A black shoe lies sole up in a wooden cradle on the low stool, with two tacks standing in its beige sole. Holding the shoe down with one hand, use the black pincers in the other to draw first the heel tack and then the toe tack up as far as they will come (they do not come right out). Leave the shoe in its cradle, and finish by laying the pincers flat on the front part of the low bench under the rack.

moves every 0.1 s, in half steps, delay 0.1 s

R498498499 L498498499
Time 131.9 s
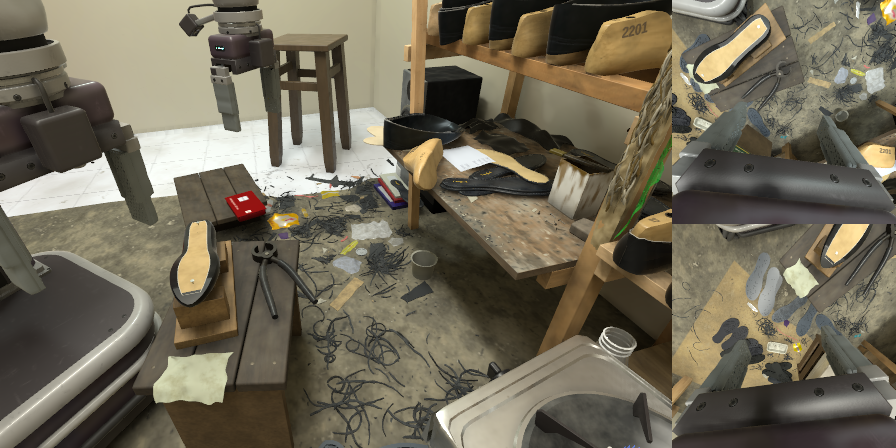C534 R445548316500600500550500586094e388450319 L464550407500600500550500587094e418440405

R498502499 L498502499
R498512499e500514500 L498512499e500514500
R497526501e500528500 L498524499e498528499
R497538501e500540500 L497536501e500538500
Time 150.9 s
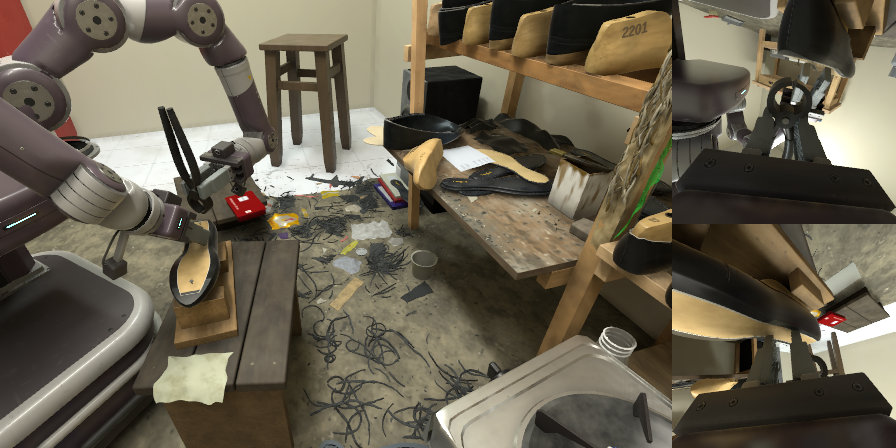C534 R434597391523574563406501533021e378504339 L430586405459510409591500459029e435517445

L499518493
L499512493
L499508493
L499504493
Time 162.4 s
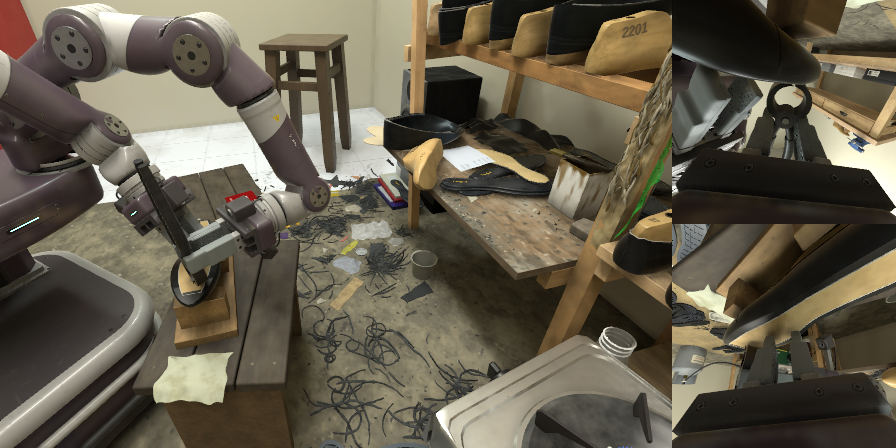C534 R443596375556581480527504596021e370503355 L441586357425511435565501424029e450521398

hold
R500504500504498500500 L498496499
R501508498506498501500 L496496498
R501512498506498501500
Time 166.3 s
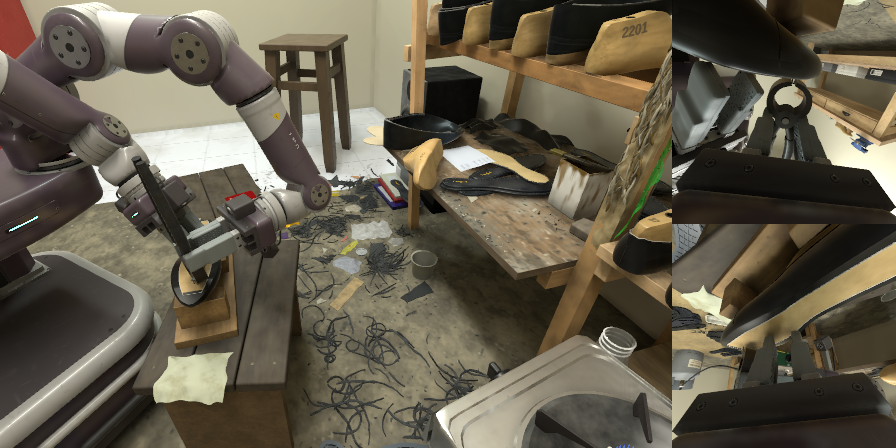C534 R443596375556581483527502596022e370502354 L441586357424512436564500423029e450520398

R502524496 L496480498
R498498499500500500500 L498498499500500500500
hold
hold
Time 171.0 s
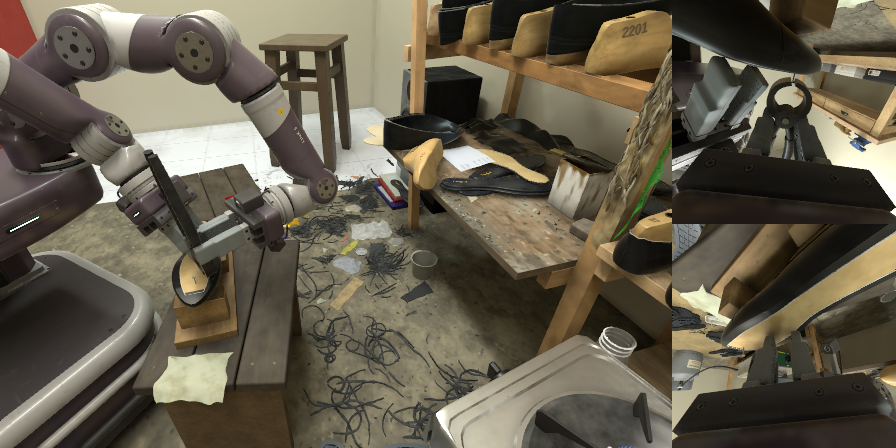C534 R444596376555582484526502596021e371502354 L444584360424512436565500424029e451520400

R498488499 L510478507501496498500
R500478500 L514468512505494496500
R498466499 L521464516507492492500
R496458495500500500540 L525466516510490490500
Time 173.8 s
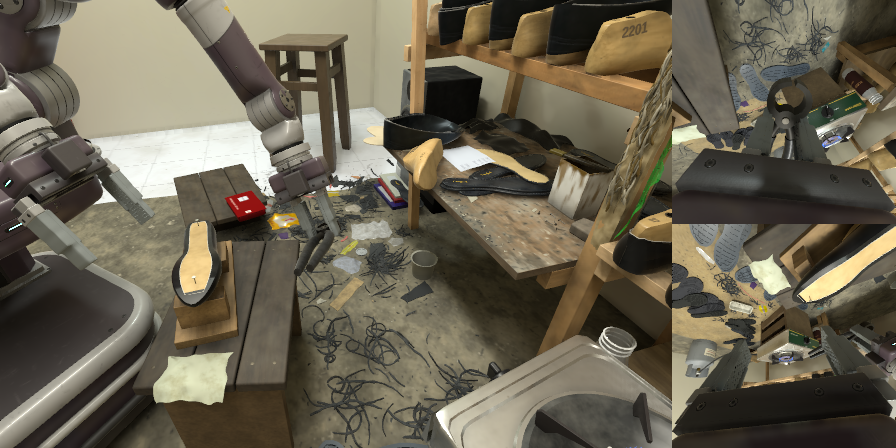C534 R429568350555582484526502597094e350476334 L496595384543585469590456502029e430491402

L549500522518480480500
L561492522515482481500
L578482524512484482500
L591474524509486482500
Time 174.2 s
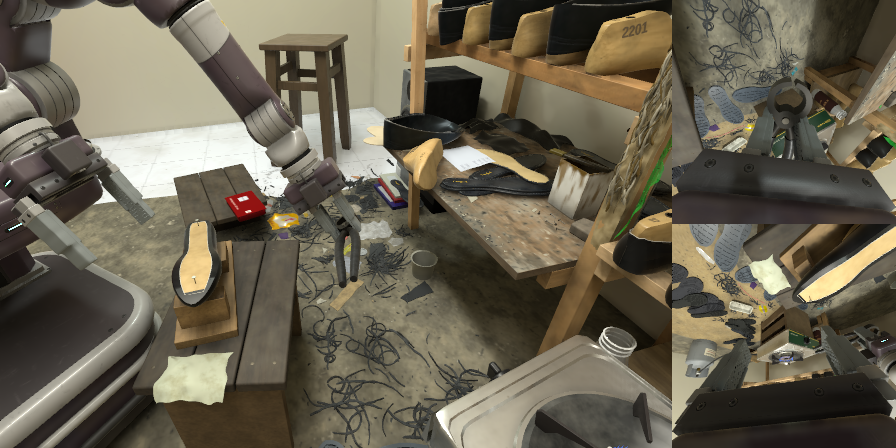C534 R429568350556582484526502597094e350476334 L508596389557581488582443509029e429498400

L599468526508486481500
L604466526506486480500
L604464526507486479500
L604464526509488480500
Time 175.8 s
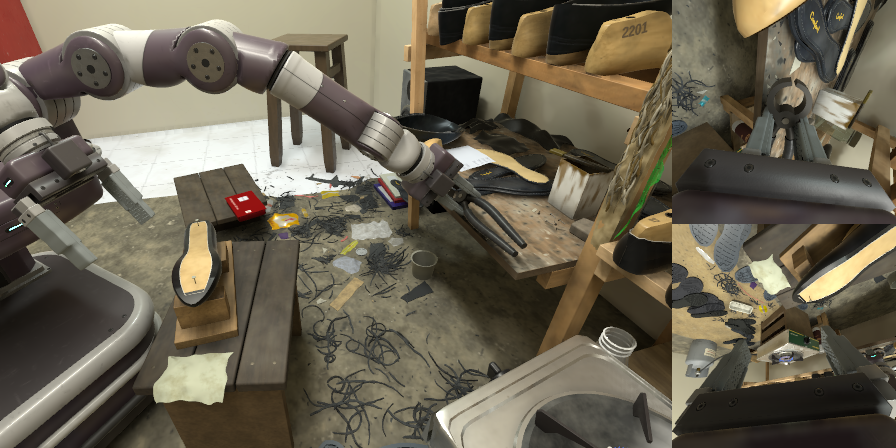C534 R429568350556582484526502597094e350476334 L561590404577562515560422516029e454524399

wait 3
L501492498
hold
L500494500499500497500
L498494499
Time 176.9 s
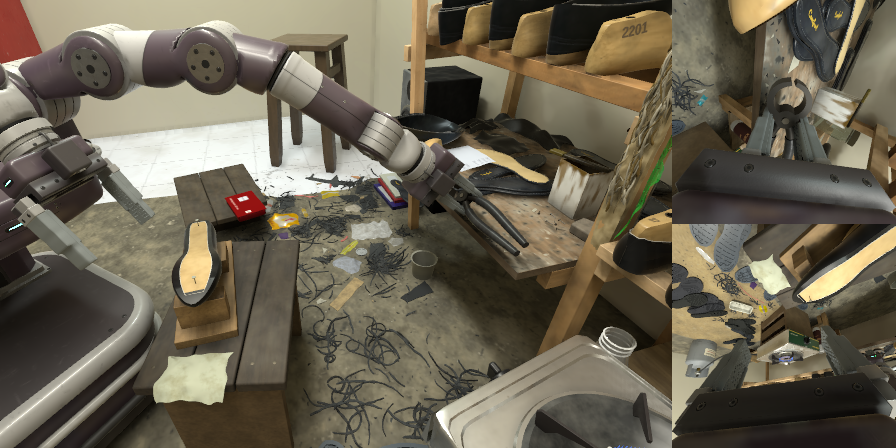C534 R429568350556582484526502597094e350476334 L561590404578561515559421516029e454525399

L513508505
L513510505
L512510504
L505508503
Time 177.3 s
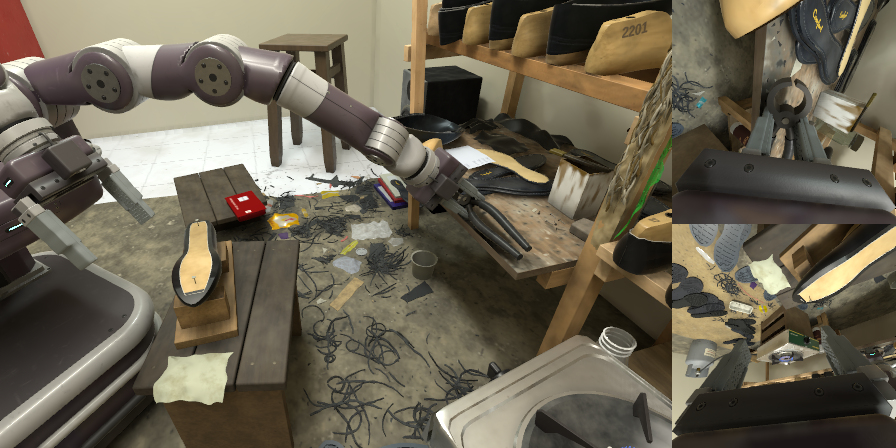C534 R429568350556582484526502597094e350476334 L564594405577562514560422516029e456531400

L502512501
L502516501
L502520501
L502522501
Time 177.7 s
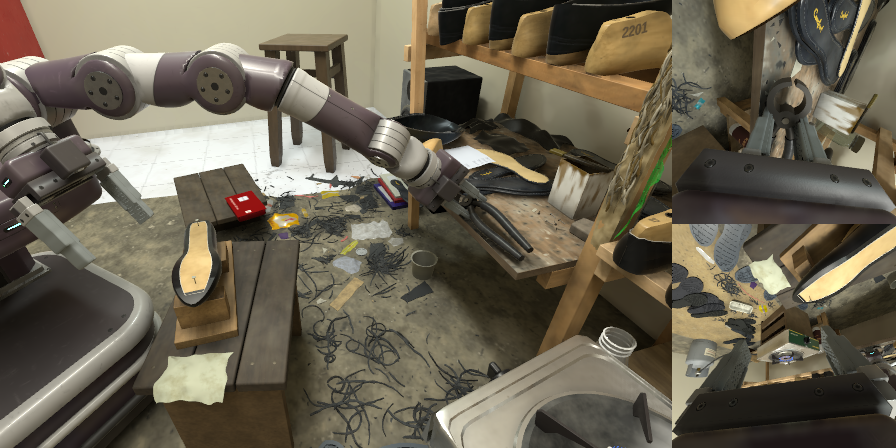C534 R429568350556581484526501597094e351476334 L564594405577562515560421516029e456532400

hold
hold
L502516501
L502510501498500499508
R500498500 L502502501
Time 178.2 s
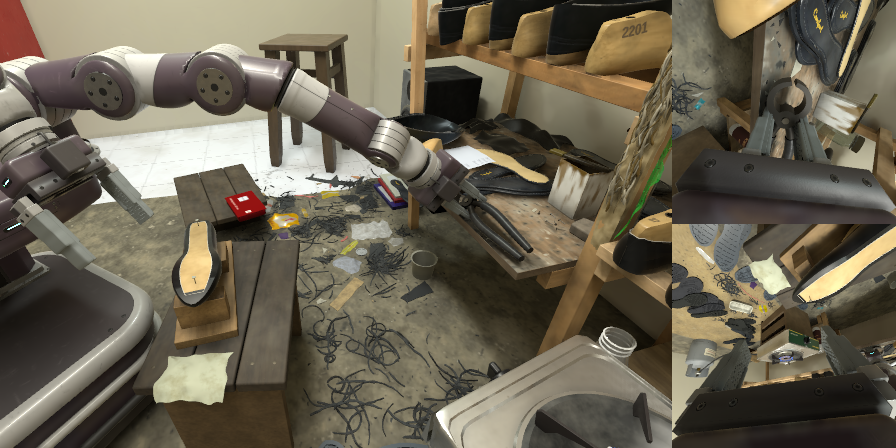C534 R429568350556581484526501597094e351476334 L564594405577562515560421516029e456532400

L502500501498500499510
L502498501498502499503
hold
hold
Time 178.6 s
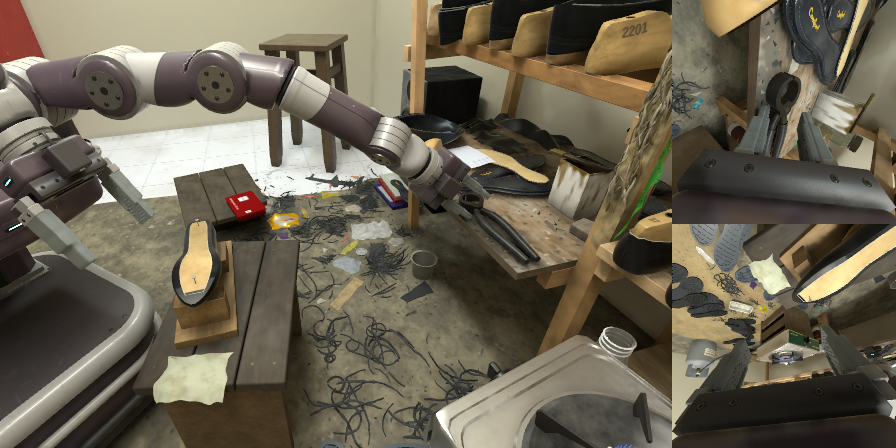C534 R429568350556582484526502597094e350476334 L565593405577562514560422516032e456531400

L500500500
hold
L498498499500500500504
L498496499
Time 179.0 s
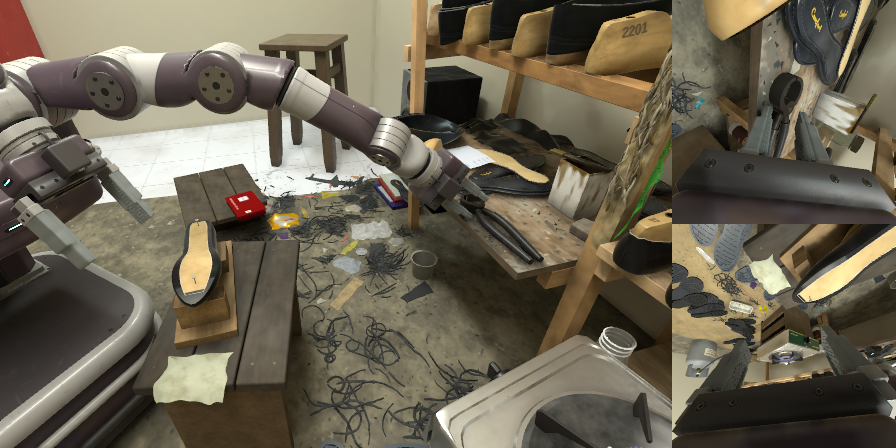C534 R429568350556582484526502597094e350476334 L565593405577562514560421516034e456531400

L498498499500500500506
hold
L496500500
L492496498
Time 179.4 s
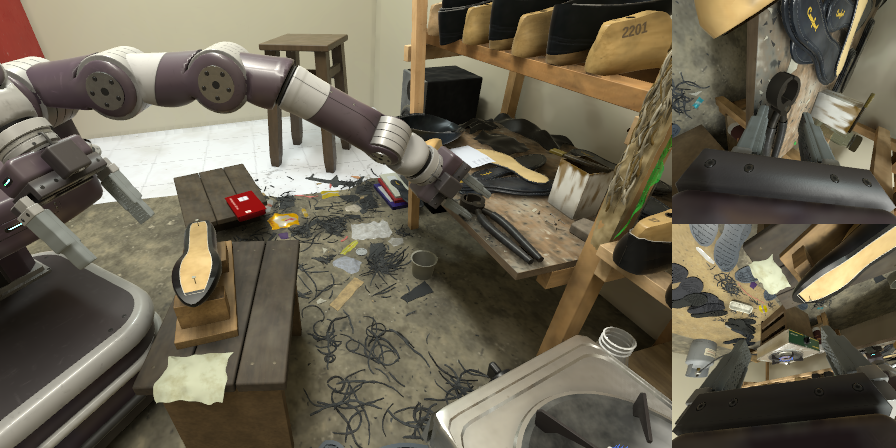C534 R429568350556582484526502597094e350476334 L565592405578561514560421516041e456531400

L488490498
L482482495
L478476495500500500524
L473472495
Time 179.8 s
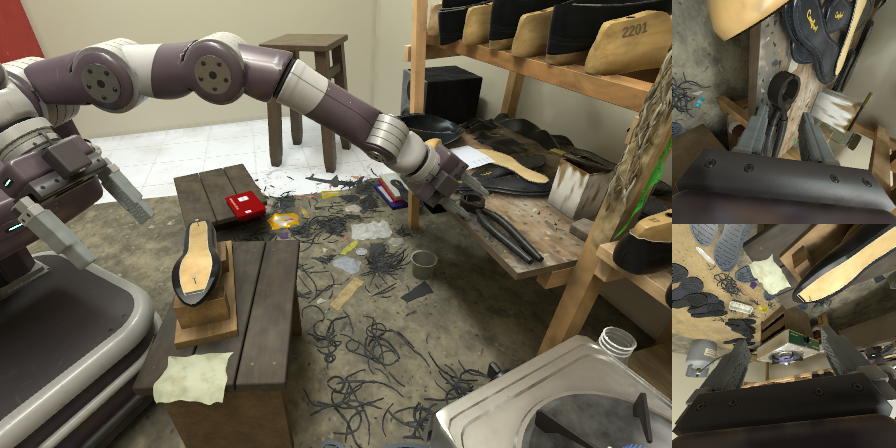C534 R429568350556582484526502597094e350476334 L563590405578561514559421516042e454524400

L471466496
L464454492
L456442490499500502528
L444432486
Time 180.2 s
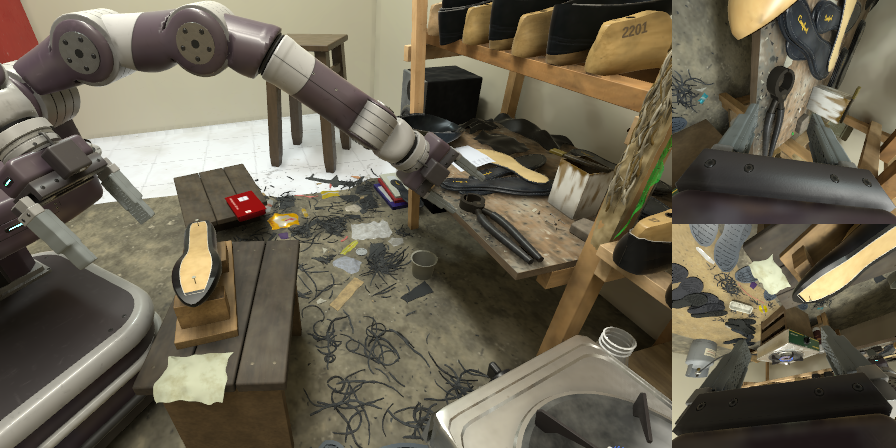C534 R429568350555582484526502597094e350476334 L556582403578561514559421516080e449512399

L437428482
L443436483
L457454486
L474474493
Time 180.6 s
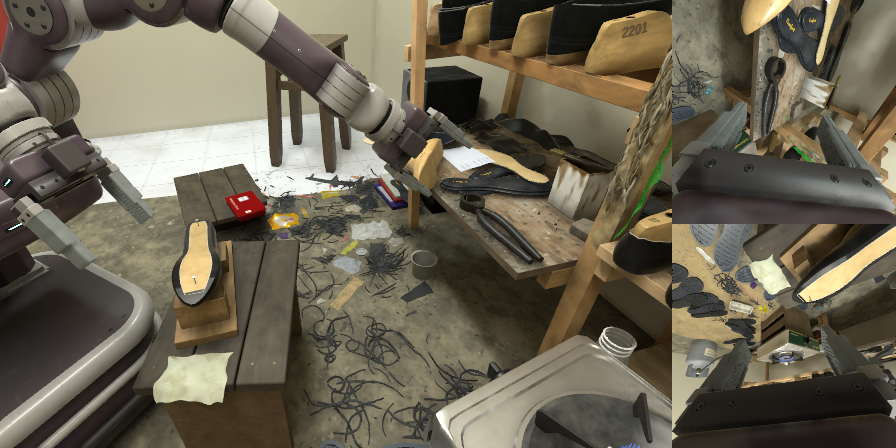C534 R429568350555582484526502597094e350476334 L545568400578561514559421516094e439498398

hold
hold
hold
hold
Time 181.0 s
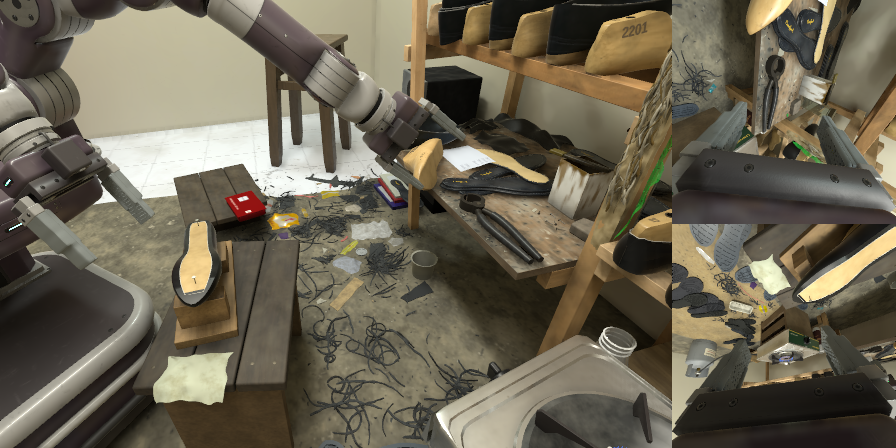C534 R429568350556582484526502597094e350476334 L543566400578561514559421516094e438497398

hold
L498498499
hold
L498498499
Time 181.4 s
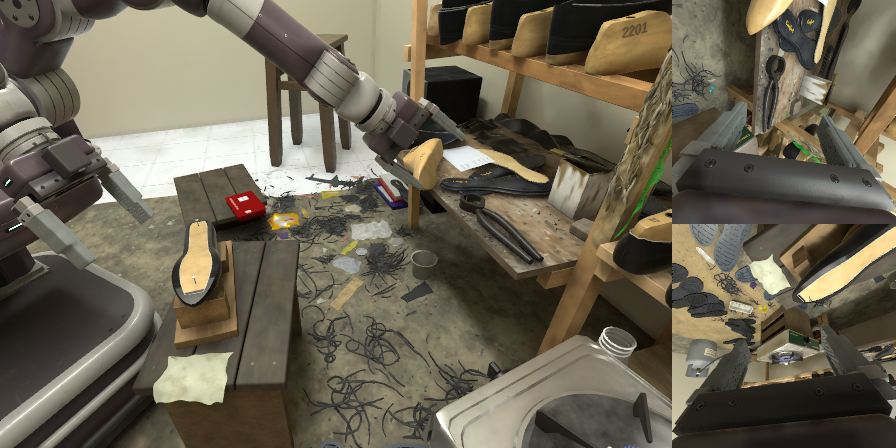C534 R429568350556582484526502597094e350476334 L543566399578561514560421516094e438497397

hold
hold
hold
hold
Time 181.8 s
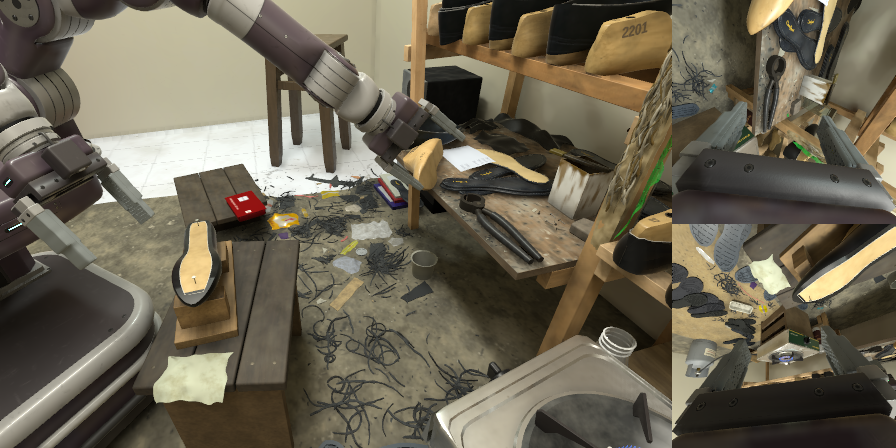C534 R429568350556582484526502597094e350476334 L543566399578561514559421516094e438497397

done
